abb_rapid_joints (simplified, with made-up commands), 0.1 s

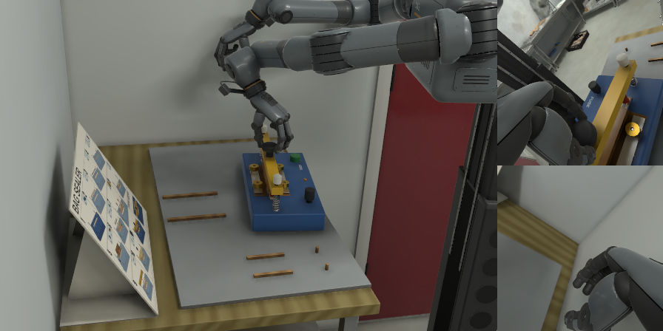R joints 4 70 -7 115 52 -63 31, 559 -401 282, 0 0 -100, 100 -1 0, 34, tips 16 22 124, 26 72 125, 6 72 125, -13 40 67. L joints 81 2 -86 57 108 -103 -141, 465 -76 168, 0 0 -100, 85 -52 0, 34, tips 16 -21 123, 26 -72 125, 6 -72 125, -14 -43 56. Torso joints 851. Base. Camera 591 1430 840, -4 -90 -44, -100 3 3
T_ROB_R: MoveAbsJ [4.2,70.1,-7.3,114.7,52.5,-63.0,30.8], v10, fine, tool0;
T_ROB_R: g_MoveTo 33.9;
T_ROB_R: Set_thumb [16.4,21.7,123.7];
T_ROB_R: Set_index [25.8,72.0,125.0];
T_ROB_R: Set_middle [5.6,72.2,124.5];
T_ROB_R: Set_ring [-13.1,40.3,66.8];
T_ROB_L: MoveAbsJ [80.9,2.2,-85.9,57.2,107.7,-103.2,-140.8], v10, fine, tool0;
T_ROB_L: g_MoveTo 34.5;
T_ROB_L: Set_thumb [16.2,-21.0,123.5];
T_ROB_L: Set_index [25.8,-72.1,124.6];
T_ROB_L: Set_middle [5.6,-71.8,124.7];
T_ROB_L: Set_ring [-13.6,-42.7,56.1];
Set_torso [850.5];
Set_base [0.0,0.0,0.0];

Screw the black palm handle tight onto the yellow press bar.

T_ROB_R: MoveAbsJ [4.2,70.0,-7.3,114.6,52.5,-63.0,30.8], v10, fine, tool0;
T_ROB_R: g_MoveTo 34.2;
T_ROB_R: Set_thumb [16.4,21.9,123.7];
T_ROB_R: Set_index [25.4,72.8,125.0];
T_ROB_R: Set_middle [5.6,72.7,124.5];
T_ROB_R: Set_ring [-13.1,40.3,66.9];
T_ROB_L: MoveAbsJ [80.8,2.2,-85.7,57.0,107.9,-103.0,-140.0], v10, fine, tool0;
T_ROB_L: g_MoveTo 34.9;
T_ROB_L: Set_thumb [16.2,-20.0,123.5];
T_ROB_L: Set_index [25.8,-73.0,124.5];
T_ROB_L: Set_middle [5.6,-72.8,124.7];
T_ROB_L: Set_ring [-13.5,-42.8,56.0];
